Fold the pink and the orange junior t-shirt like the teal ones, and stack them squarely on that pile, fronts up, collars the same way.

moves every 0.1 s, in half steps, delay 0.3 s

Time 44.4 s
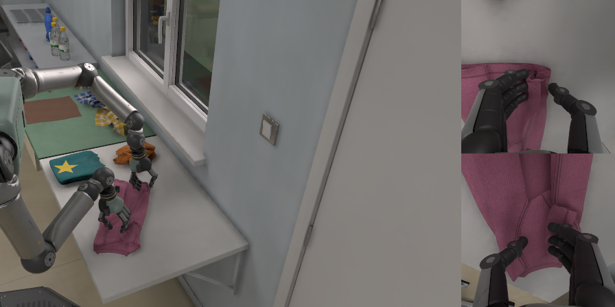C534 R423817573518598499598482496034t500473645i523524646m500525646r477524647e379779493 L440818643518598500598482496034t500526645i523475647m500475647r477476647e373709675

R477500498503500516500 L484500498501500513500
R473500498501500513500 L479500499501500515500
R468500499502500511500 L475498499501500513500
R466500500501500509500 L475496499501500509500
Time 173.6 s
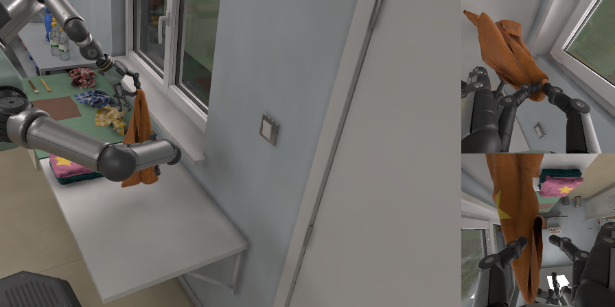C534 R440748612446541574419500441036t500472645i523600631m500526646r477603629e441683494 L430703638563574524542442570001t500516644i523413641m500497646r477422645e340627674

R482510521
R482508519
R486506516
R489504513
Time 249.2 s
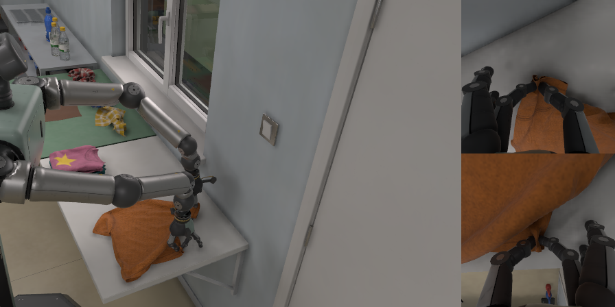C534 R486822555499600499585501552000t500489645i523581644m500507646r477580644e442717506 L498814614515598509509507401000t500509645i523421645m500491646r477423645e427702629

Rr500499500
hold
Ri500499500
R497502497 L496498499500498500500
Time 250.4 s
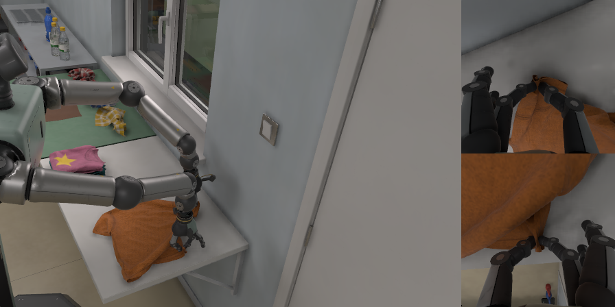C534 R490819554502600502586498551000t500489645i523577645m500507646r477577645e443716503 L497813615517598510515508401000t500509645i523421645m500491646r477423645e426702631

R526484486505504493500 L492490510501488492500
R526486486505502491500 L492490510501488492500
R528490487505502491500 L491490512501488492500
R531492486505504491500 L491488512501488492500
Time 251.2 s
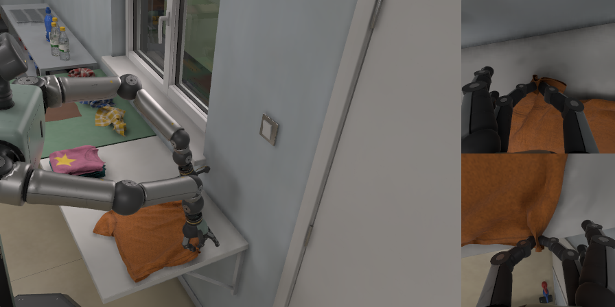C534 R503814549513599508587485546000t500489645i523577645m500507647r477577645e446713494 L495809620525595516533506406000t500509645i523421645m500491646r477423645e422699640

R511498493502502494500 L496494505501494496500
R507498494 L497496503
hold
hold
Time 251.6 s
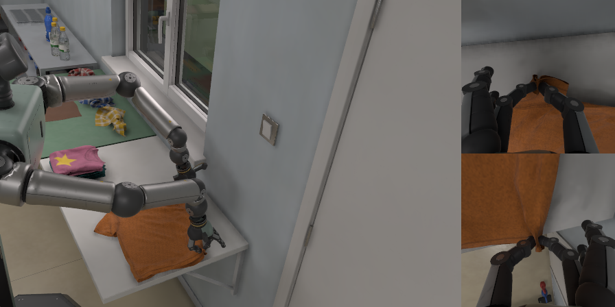C534 R508813547517598511587480544000t500489644i523577645m500507647r477577645e446713492 L494808622528594518539506408000t500509645i523421645m500491646r477423645e421698643

hold
R496498499 L498498499
hold
L496496499
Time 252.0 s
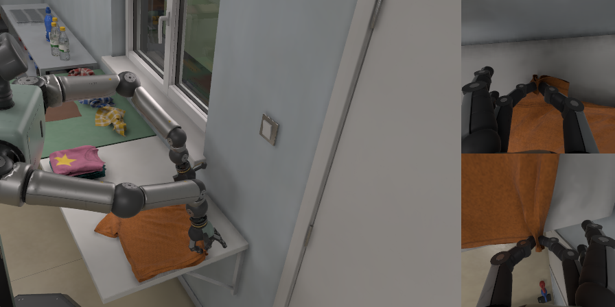C534 R509813547518598511587479544000t500489644i523577645m500507647r477577645e446713492 L493808622529594518540505408000t500509645i523421645m500491646r477423645e420698644

L494492498501500498500
R495496496501500498500 L491486495500498496500
R493496495502500494500 L488480493
R493496495505500493500 L482474491500498496500
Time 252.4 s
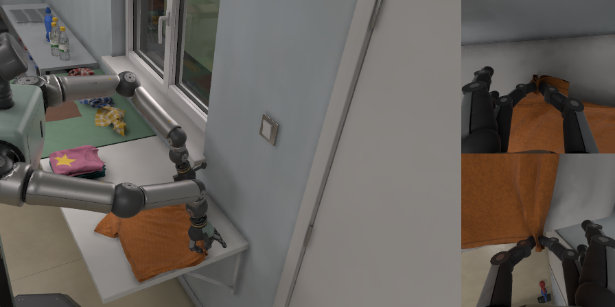C534 R509813547518598510587479544000t500489644i523577645m500507647r477577645e446713492 L493807622529594518540505408000t500509645i523421645m500491646r477423645e420698644

R491496495505500493500 L477470487500498494500
R489496494503500492500 L473470486498498493500
R489498494503500492500 L469470484500498494500
R489498494503500491500e501498475 L466474483501498492500
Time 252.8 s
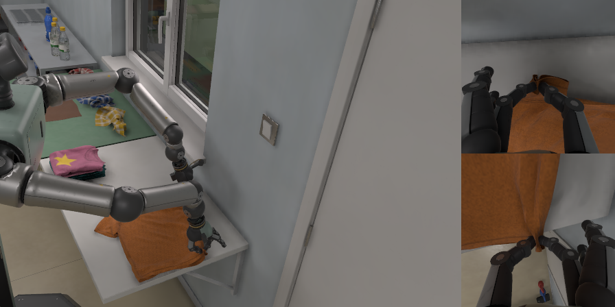C534 R508813547521597512586475544000t500489644i523577645m500507647r477577645e447713487 L491803621532593518541504409000t500509645i523421645m500491646r477423645e418696647

R489498494503500491500 L465478481501498492500
R488498493505500491500 L463484480502496494500
R488500493505500491500 L461486479502496494500
R489500494505500491500 L461486479503498492500
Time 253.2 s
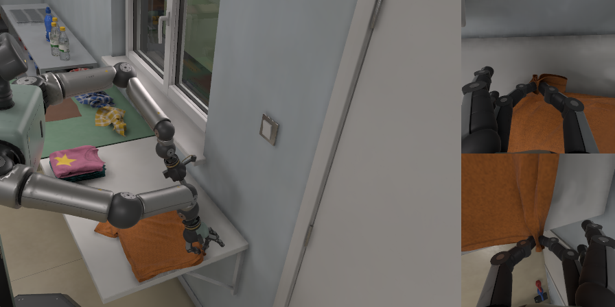C534 R506813546528595514585469543000t500490644i523577645m500507647r477577645e447713481 L484797618537591518543501410000t500509645i523421645m500491646r477423645e415693651

R489498494505500491500 L460488481503498492500
R488498493505500491500 L461492479502498494500
R488500493505500491500 L461498479502498494500
R488500493503500491500 L461502479502498494500
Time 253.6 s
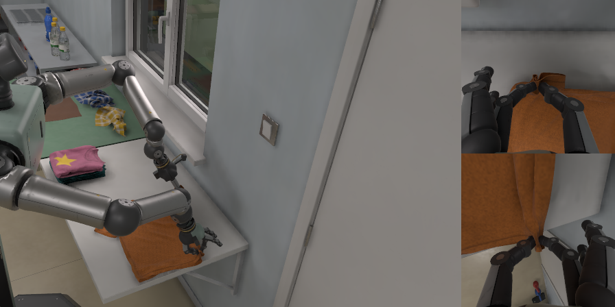C534 R505813545534592518582462542000t500490644i523577645m500507647r477577645e446713474 L476795614541589521544500410000t500509645i523421645m500491646r477423645e414691653

R488500493503500491500 L461508479504500495500
R489500494505500491500 L462512482504500495500
R489500494505500491500 L463518480502500494500
R489500494505500493500 L462520482502500494500
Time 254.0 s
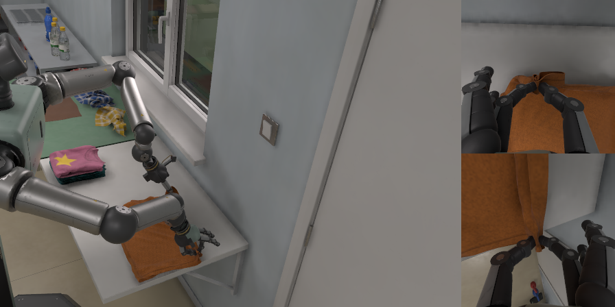C534 R502813544540589521580455541000t500490644i523577645m500507647r477577645e446714468 L468794609545586523546500411000t500509645i523421645m500491646r477423645e414692652

R489502496505500493500 L464520482505500493500
R489502494505500491500 L466522483505500493500
R487502495505500491500 L466524481502500494500
R489502494503502492500 L466524481502500494500
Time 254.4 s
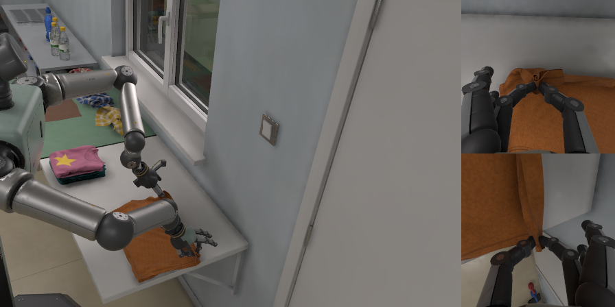C534 R501813543545586524577449539000t500490644i523577645m500507647r477577645e444715463 L461798606549584524545500411000t500509645i523421645m500491646r477423645e417695649

R491502497503500492500e498502495 L469526484504500495500
R492502497503500492500 L473528488504500495500
R493500495504500495500 L476526489502498494500
R492502497503500497500 L480522491
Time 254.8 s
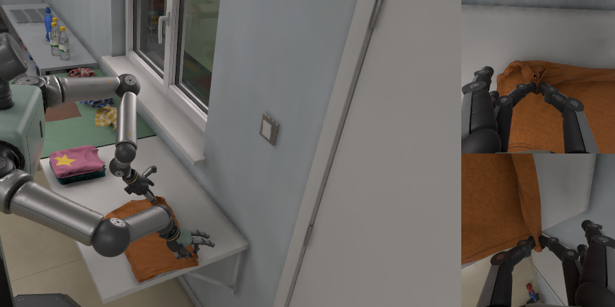C534 R499814542550583526574444537000t500490644i523577645m500507647r477577645e443717459 L454804602552581526545500411000t500509645i523421645m500491647r477423645e420701643

R496500499501500496500 L486516493501500498500
L491510497
hold
L496500499
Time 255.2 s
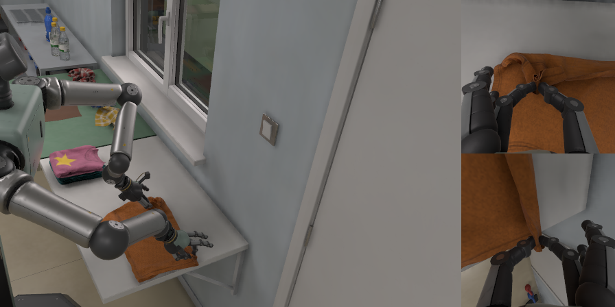C534 R498815541553580528572440536000t500490644i523577645m500507647r477577645e442717457 L450809600554579528546500411000t500508645i523421645m500491646r477423645e423707637

hold
hold
L498498499501500498500
hold
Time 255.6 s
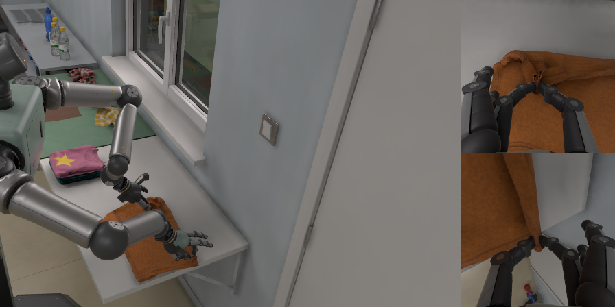C534 R498815541553580527571440536000t500490644i523577645m500507647r477577645e442717457 L449810600555579528545500411000t500508645i523421645m500491646r477423645e423708636

R497498501
hold
hold
hold
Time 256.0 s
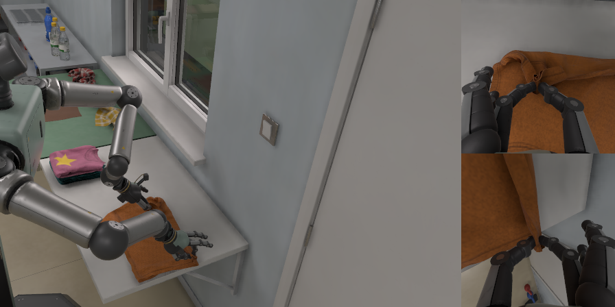C534 R498815541553580527571440536000t500490644i523577645m500507647r477577645e442717457 L449810600555579528545500411000t500508645i523421645m500491647r477423645e424709635

hold
hold
hold
hold
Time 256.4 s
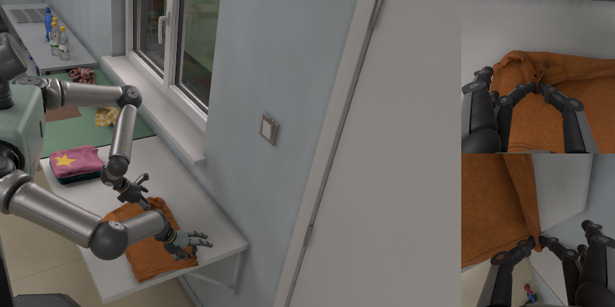C534 R498815541553580527571440536000t500490644i523577645m500507647r477577645e442717457 L449810600555579528545500411000t500508645i523421645m500491647r477423645e424709635

hold
hold
hold
hold
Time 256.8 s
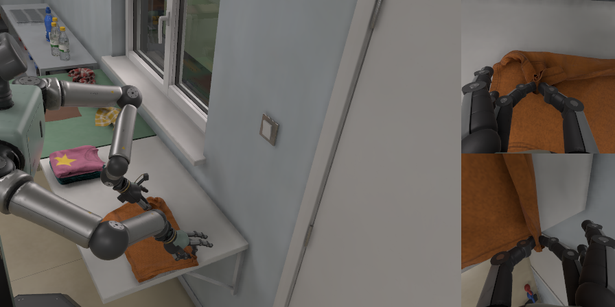C534 R498815541553580527571440536000t500490644i523577645m500507647r477577645e442717457 L449810600555579528545500411000t500508645i523421645m500491647r477423645e424709635

hold
R498500499 L494500498500498500500
L491504495497496501500
R496502499499500502500 L488506491496496500500e504498489
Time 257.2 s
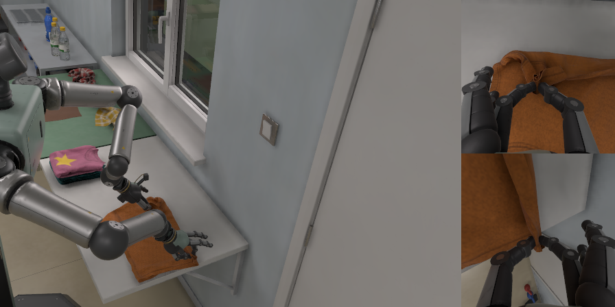C534 R498815541553580527571440536000t500490644i523577645m500507647r477577645e442717457 L449810600555579528545500411000t500508645i523421645m500491647r477423645e424709635

R496504499 L486508491496494500500e509494480
R496506499499500504500 L484512486494492500500e513496477
R494506498 L482516485492492499500e506504477
R494504498497500503500 L481514487494492500500e504512489
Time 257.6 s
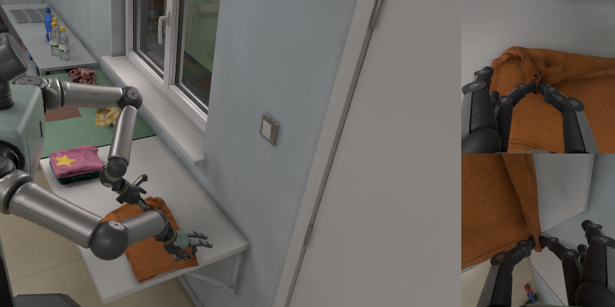C534 R497815541553580527572441536000t500490644i523577645m500507647r477577645e442718457 L448812599554579528547498412000t500508645i523421645m500491647r477423645e424709634

R494504498 L483510487496492500500
R497502501 L488506491496494500500
R498502499499500502500 L491504495
R498500499 L495502496498498499500
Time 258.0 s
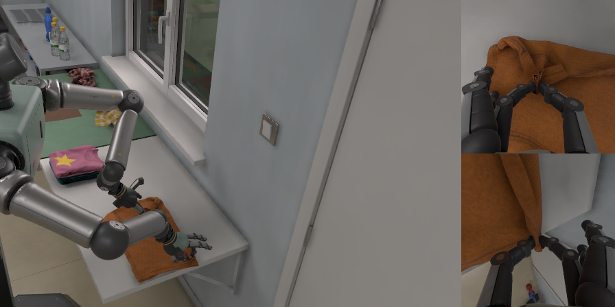C534 R497817541551582526573443537000t500490644i523577645m500507647r477577645e442718458 L444815595553581527553494415000t500508644i523421645m500491647r477423645e426710629

hold
L498498499
hold
hold
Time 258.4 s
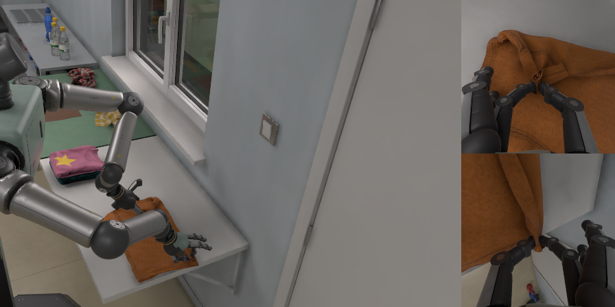C534 R497818541550583526574444537000t500490644i523577645m500507647r477577645e442718458 L443816594552581527555492417000t500508644i523421645m500491647r477423645e426712628

R498498499t500524486r500501500 Lt500475486m500538475r500499500
Rt500516491i500507497m500474483r500507497 Lt500484491i500494497m500527484r500493497
Rt500499498i500514492m500496495r500514492 Lt500502498i500484490m500505496r500486492
Rt500488501i500521487m500513500r500518490 Lt500514500i500483489m500489499r500482489
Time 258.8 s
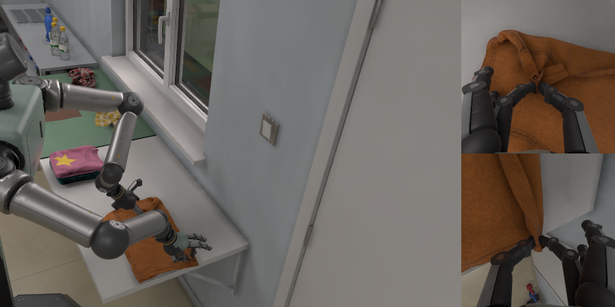C534 R496818541550583526574444537000t500490644i523577645m500507647r477577645e442718458 L443816594552581527555492417000t500508644i523421645m500491647r477423645e426712628

Rt500485501m500517500r500516490 Lt500517500i500487491m500485500r500483489
Rt500484501i500511492m500519501r500514490 Lt500517501i500488491m500483501r500486490
Rt500492501i500507494m500509501 Lt500509501i500492494m500491501
Rt500497500m500502500 Lt500503500i500494495m500498500
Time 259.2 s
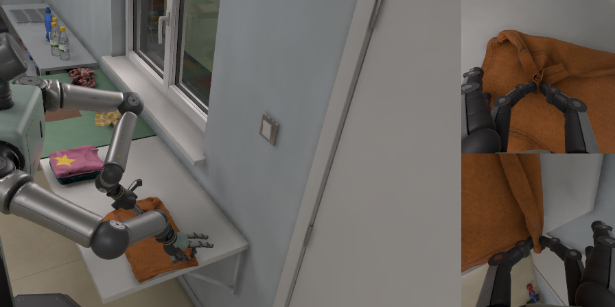C534 R497818541550583526574444537007t500486644i523593637m500511645r477592637e442718458 L443816594552581527555492417008t500514644i523407637m500488645r477409637e426712628

Rt500501500 Lm500501500r500498498
Rt500501500 Lt500499500
Rm500499500
hold
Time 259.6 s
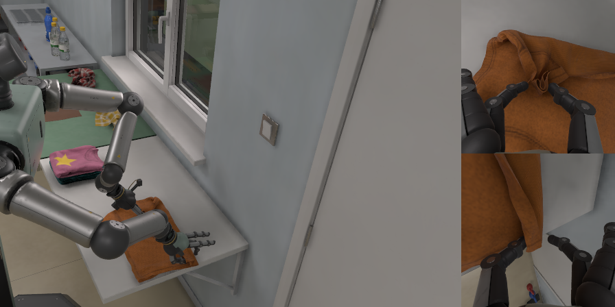C534 R497818541550583526574444537031t500475645i523602630m500524646r477602630e442718458 L443816594552581527555492417031t500525645i523398630m500476646r477398630e426712628

hold
hold
hold
R498498499499500504500 L496496499499500502500
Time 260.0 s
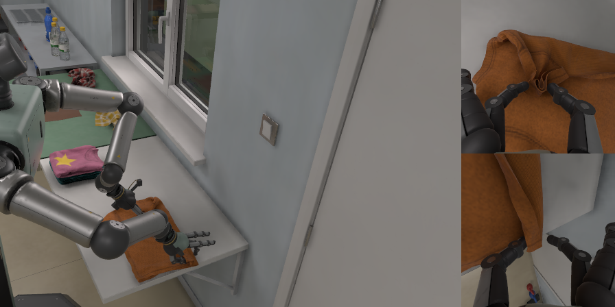C534 R497818541550583526574444537029t500475645i523602629m500523646r477602630e442718458 L443816594552581527555492417030t500524645i523397629m500477646r477397629e426712628

R498498499495500507500 L494492498499500504500
R497496501493500512500 L492488499495500507500
R497496501492500516500 L492486499495500509500
R498496499488500521500 L490482498494500511500
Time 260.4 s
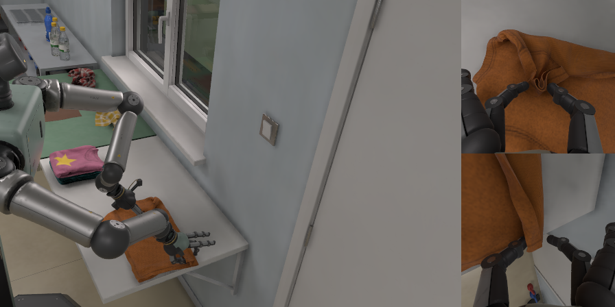C534 R496818540549583525574445538029t500476645i523602629m500522646r477602630e442718458 L443816594552581527555492417030t500524645i523397629m500477646r477397629e426712629

R498496499487500525500 L489480496493500512500
R498494499486500527500 L489478496493500514500
R498496499486500527500e512488566 L491478497493500514500
R497496501487500523500 L491480497493502512500
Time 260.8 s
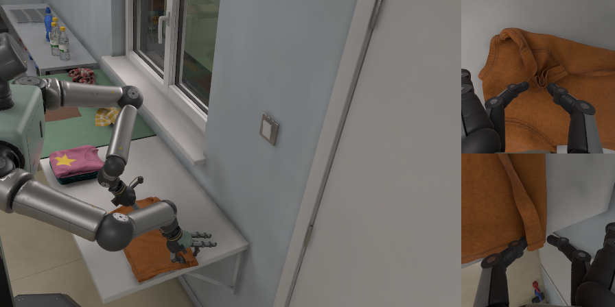C534 R496818540539590520580456541029t500476645i523602629m500522646r477602629e444717464 L442813594546585524556493417030t500524645i523397629m500477646r477397629e425708633

R498496499489500519500 L491484497494502511500
R497498497493500514500 L492488497497500508500
R496496499495500509500 L494490498498500506500
R496498499496500505500
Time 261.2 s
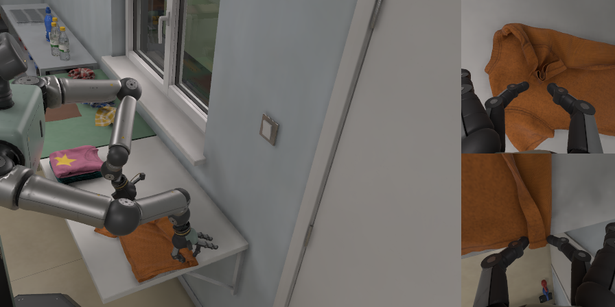C534 R496817540519598510587479545029t500476645i523602629m500522646r477602629e446714475 L440809593537591518556494417030t500524645i523397629m500477646r477397629e422703639

hold
hold
hold
hold
